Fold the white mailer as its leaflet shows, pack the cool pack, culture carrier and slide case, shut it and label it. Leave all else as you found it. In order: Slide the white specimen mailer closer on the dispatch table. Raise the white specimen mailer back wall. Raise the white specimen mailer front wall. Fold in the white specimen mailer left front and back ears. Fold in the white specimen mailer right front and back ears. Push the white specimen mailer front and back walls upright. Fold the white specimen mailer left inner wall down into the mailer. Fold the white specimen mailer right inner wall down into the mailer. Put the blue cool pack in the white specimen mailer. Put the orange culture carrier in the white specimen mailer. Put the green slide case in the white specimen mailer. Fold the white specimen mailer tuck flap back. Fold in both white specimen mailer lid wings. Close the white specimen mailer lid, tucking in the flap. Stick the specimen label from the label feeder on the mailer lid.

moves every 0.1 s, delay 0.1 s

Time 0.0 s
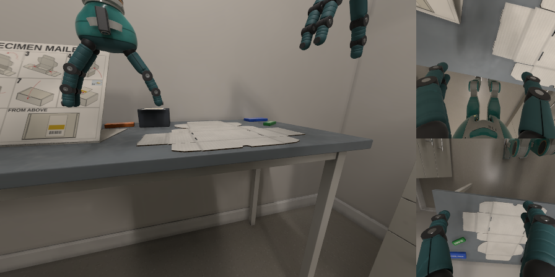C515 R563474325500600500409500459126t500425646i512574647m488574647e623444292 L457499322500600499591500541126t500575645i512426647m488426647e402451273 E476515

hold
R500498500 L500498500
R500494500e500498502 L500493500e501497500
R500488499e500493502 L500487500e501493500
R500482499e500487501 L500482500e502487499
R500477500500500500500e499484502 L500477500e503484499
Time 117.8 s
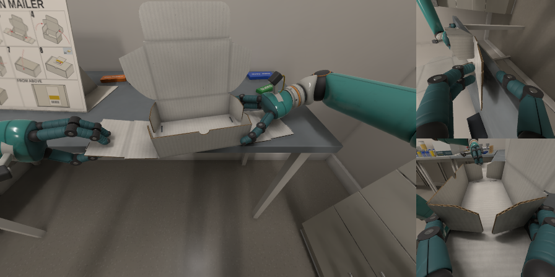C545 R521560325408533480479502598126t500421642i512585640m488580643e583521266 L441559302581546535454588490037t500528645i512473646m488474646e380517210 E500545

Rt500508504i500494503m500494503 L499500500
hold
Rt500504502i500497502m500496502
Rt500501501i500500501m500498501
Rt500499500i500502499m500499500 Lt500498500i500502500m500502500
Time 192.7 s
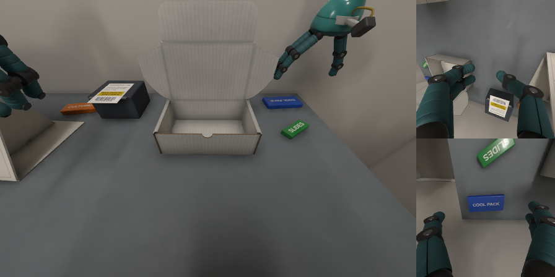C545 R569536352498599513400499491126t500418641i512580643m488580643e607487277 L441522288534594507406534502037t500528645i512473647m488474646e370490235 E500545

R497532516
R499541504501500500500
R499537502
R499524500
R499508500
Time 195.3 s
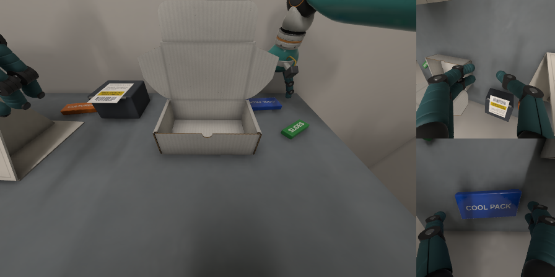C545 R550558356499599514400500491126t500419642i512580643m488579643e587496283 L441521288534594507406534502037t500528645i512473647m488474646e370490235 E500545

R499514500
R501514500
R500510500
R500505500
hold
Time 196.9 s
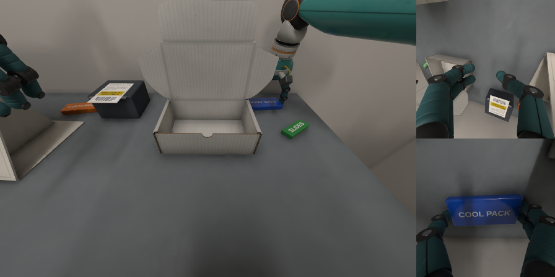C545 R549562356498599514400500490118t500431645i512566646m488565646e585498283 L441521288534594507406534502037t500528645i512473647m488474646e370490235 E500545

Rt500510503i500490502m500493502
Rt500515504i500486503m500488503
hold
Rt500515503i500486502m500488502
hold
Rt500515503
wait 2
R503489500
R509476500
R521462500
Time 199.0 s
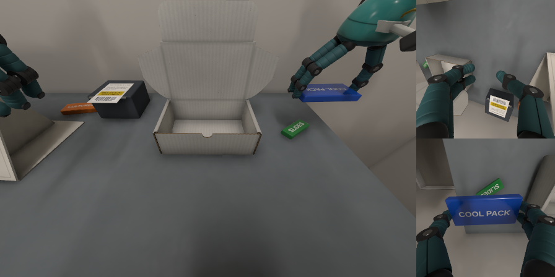C545 R566535321499599515400500495115t500432646i512564646m488564647e619493263 L441521288534594507406534502037t500528645i512473647m488474646e370490235 E500545

R446502490e472499530
R440501501499502500500e463495537
R440501502e458496535
R441500502499501501500e457493533
R442502501499501501500e454496528
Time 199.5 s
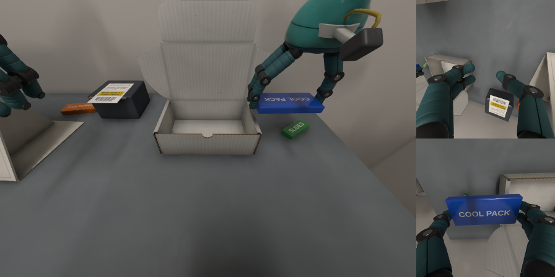C545 R538535313500599514400501499115t500432646i512564646m488564647e605492276 L441521288534594507406534502037t500528645i512473647m488474646e370490235 E500545

R442504503500501501500
R444506505
R452513506
R464516506
R481511503
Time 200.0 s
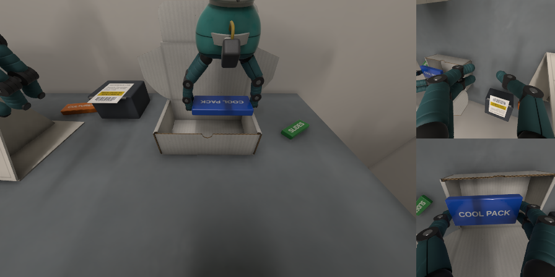C545 R508539315500599514400500500115t500432646i512564646m488564647e578492287 L441521288534594507406534502037t500528645i512473647m488474646e370490235 E500545

hold
hold
hold
hold
hold
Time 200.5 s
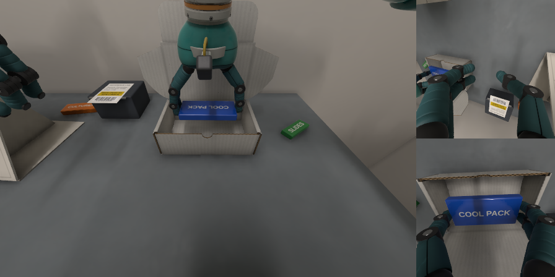C545 R503542316500599514400500500115t500432646i512564646m488564647e574494287 L441521288534594507406534502037t500528645i512473647m488474646e370490235 E500545

R500516505
R500533508
R500540505
R500537502
R500528500
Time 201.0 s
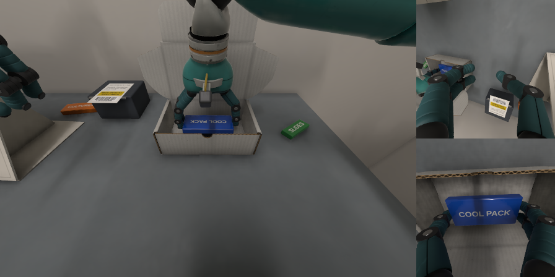C545 R503555318500599514400500500115t500432646i512564646m488564647e573498285 L441521288534594507406534502037t500528645i512473647m488474646e370490235 E500545

R500517500
R500508500
hold
hold
R500500500500500500500
hold
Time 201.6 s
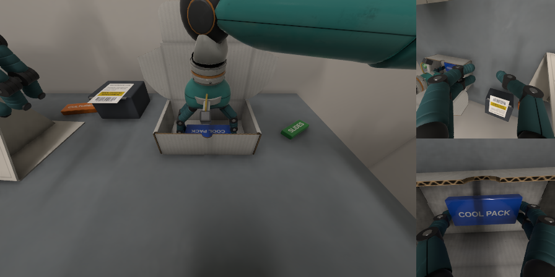C545 R503561319499599514400499500115t500431646i512564646m488564647e572502284 L441522288534594507406534502037t500528645i512473647m488474646e370490235 E500545

hold
hold
R500500500
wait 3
Rt500511502i500491501m500492501
Rt500503501i500497501m500498501
Rt500499500i500501500m500501500
Rt500498500i500502500m500502500
Rt500497500i500503500m500503500
Rt500496500i500505500m500505500
Rt500493498i500510499m500509499
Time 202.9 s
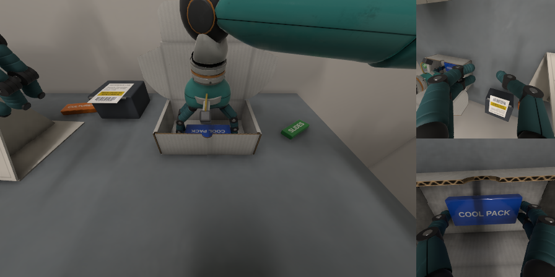C545 R503561318499599514400499500122t500428645i512567646m488567647e572502283 L441521288534594507406534502037t500528645i512473647m488474646e370490235 E500545

Rt500496499
Ri500505500m500505499
hold
hold
Ri500499500
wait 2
R500495500
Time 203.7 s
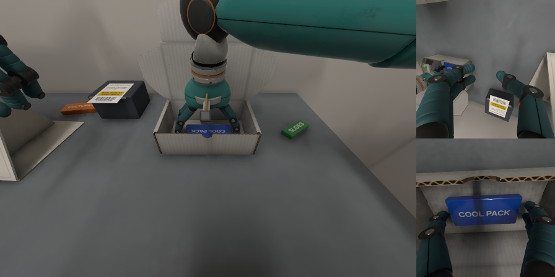C545 R503561318499599514400499500126t500423644i512576646m488576646e573502283 L441521288534594507406534502037t500528645i512473647m488474646e370490235 E500545

R500475498
R502455496500501499500
R506448494
R512452492
R529463488e530479502
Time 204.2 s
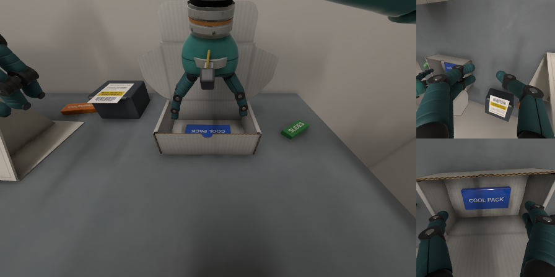C545 R504542316500599515400500501126t500423644i512576645m488576646e574495286 L441521288534594507406534502037t500528645i512473647m488474646e370490235 E500545

R544475485499499501500e547478496
R553486487499499502500e555485487
R556493491499499502500
R557495492500499502500
R557495492500499503500
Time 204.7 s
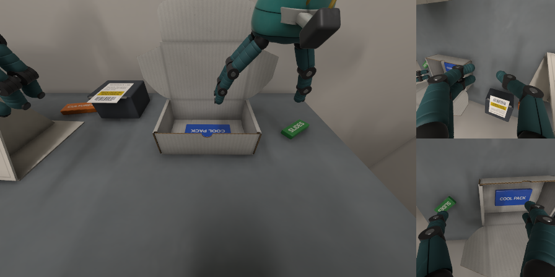C545 R530531310497599514400497499126t500423644i512576645m488576646e599486282 L441521288534594507406534502037t500528645i512473647m488474646e370490235 E500545

R556496492499499503500
R551496493499499502500
R530497496
R509499499500500500500
hold
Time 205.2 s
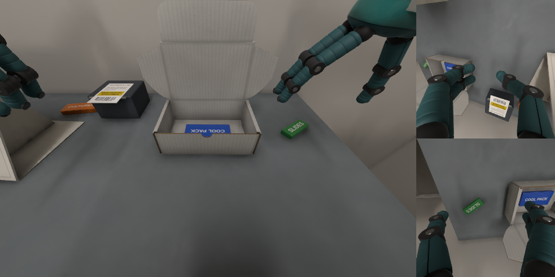C545 R554529307492599514400493498126t500423644i512576645m488576646e623480264 L441521288534594507406534502037t500528645i512473647m488474646e370490235 E500545

hold
hold
hold
E510499
E535495
E568489
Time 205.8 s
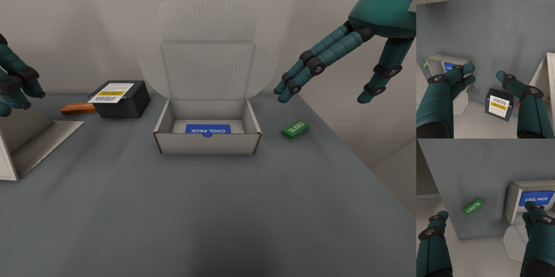C545 R554529307493599514400493498126t500423644i512576645m488576646e623480264 L441521288534594507406534502037t500528645i512473647m488474646e370490235 E500545

E598484
E616481
E617481
E599483
E567489
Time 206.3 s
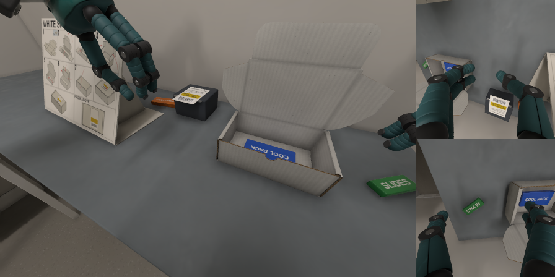C541 R581531278499599516409493540126t500423644i512576645m488576646e626482209 L471523307534594492416534541037t500528645i512473647m488474646e384492290 E525541

hold
hold
hold
hold
hold
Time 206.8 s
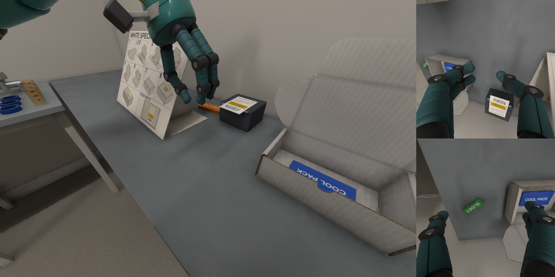C538 R592532252504599515424493565126t500423644i512576645m488576646e615483174 L496524313530594482431534564037t500528645i512473647m488474646e407493322 E542538

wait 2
B500501501
B500504502
B501509505
R499500501 B502513507
B502516509
B502520511
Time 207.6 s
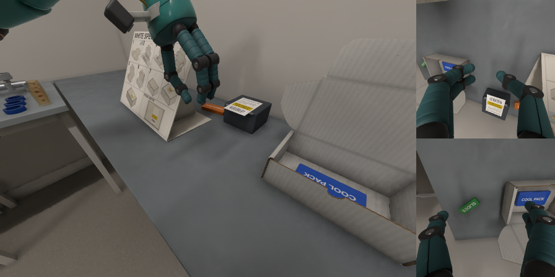C538 R592532252504599515424493565126t500423644i512576645m488576646e615483174 L496524313530594482431534564037t500528645i512473647m488474646e407493322 E542538

B502523513
B502526515
B502529516
B502532517
B503533519
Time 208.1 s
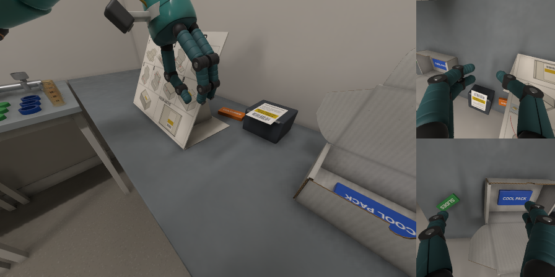C538 R592532252504599515424493565126t500423644i512576645m488576646e615483174 L496524313530594482431534564037t500528645i512473647m488474646e407493322 E542538

B503535520
B503536520
B503537521
B503538522
B503538521
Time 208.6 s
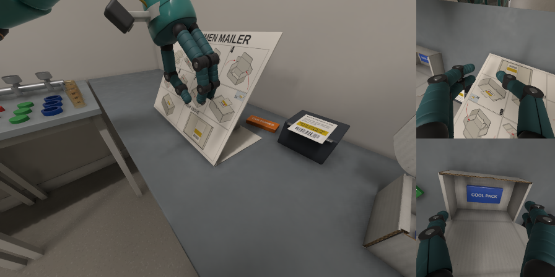C538 R592532252504599515424493565126t500423644i512576645m488576646e615483174 L496524313530594482431534564037t500528645i512473647m488474646e407493322 E542538

B503538521
B503537520
B503535520
B503533519
B503531518
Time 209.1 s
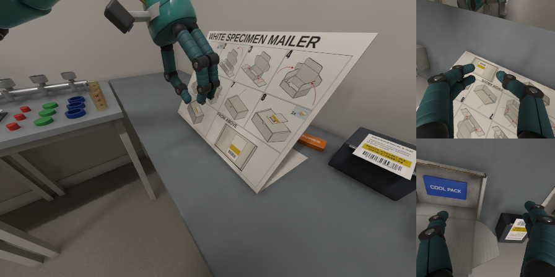C539 R592532252504599515424493565126t500423644i512576645m488576646e615483174 L496524313530594482431534564037t500528645i512473647m488474646e408493321 E542538

B503529516
B502527515
B502524513
B502520511
B501516509
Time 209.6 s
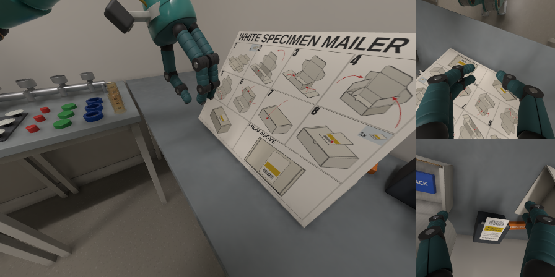C539 R592532252504599515424493565126t500423644i512576645m488576646e615483174 L496524313530594482431534564037t500528645i512473647m488474646e408493321 E542538

B501513508
B501509506
B501505503
hold
hold
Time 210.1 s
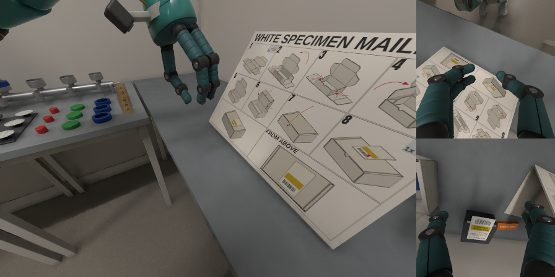C539 R592532252504599515424493565126t500423644i512576645m488576646e615483173 L496524313530594482431535564037t500528645i512473647m488474646e408493321 E542538

hold
hold
hold
E495500
E476501
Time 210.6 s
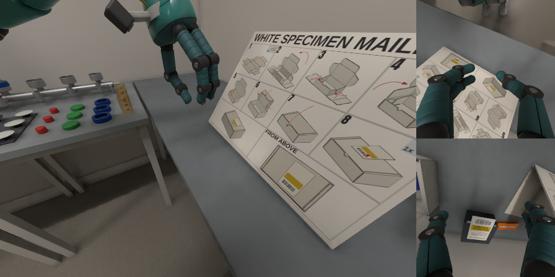C538 R592532252504599515424493565126t500423644i512576645m488576646e615483174 L496524313530594482431534564037t500528645i512473647m488474646e408493321 E542538

E445504
E411506
E383508
E367509
E365510
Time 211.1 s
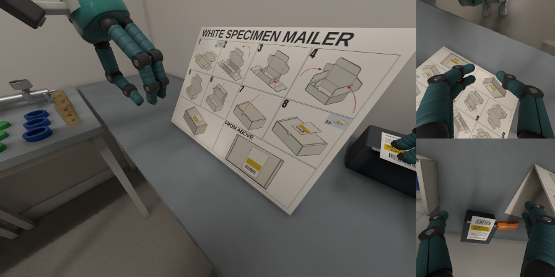C540 R580531279499599516408493537126t500423644i512576645m488576646e627482213 L469523306534594492414534539037t500528645i512473647m488474646e383492286 E523539

E378509
E404507
E439504
hold
hold
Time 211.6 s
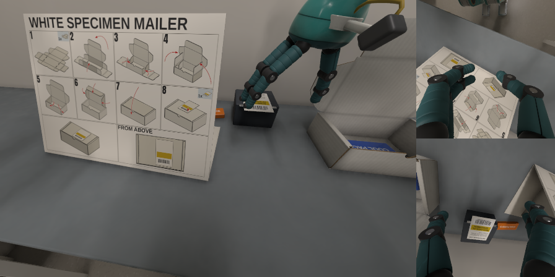C542 R537531315490599512403493478126t500423644i512576645m488576646e614481287 L431522274532594513408534483037t500528645i512473647m488474646e372491208 E488542

hold
hold
hold
hold
R501500521497516502500t500504501i500499501m500498501
R501501543494531504500t500514501i500490501m500489501
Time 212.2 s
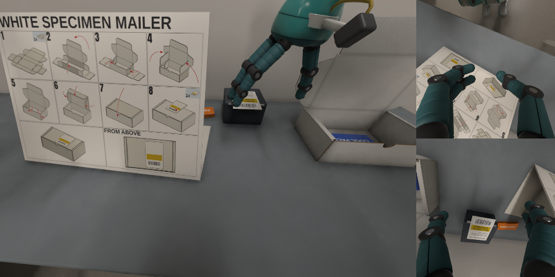C542 R534531317490599511403493477126t500423644i512576645m488576646e611481292 L429522271532594515408534479037t500528645i512473647m488474646e373491202 E486542

R502501550492536504500t500514501i500489501m500488501
R503501547492536504500t500511500i500488500m500488500
R497500540493536504500t500507500i500488500m500489500
R489501535493536504500t500506500i500488500m500489500
R483501532493535504500t500505500i500488500m500489500
